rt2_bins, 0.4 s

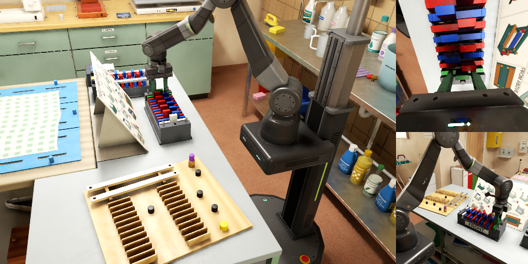R 466 -358 942, 0 -1 -100, 100 3 0, 42. Base. Camera 730 931 1630, -27 -78 -57, -95 31 3

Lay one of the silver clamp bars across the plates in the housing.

0 128 129 139 128 128 128 157 128 128 128
